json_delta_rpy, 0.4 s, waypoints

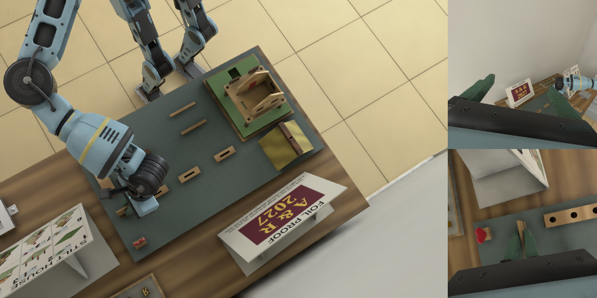R 470 -560 58, -8 -36 -93, -98 22 0, 10. L 460 44 522, 65 -75 -15, -76 -62 -19, 110. Base. Camera 725 -606 1310, -15 25 -96, 70 71 8

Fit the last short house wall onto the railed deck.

{"right": {"position": {"x": 0.1, "y": 0.1, "z": -0.1}, "grip": 0.00}, "left": {"position": {"x": 0.1, "y": 0.0, "z": 0.1}}, "base": {"forward": 0.0, "left": 0.1, "turn_left": 0.0}}
